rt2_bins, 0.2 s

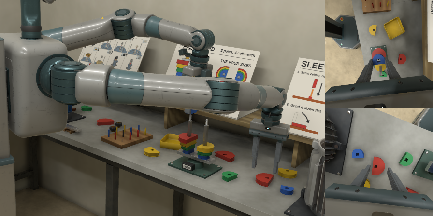R 718 -458 57, 0 0 -100, -43 90 1, 65. L 578 -208 226, -2 8 -100, 97 25 0, 43. Base. Camera -483 -1404 707, 58 76 -29, 80 -60 5

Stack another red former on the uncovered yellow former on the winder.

0 128 128 123 128 128 128 126 128 128 126 128 128 129 189 128 128 128
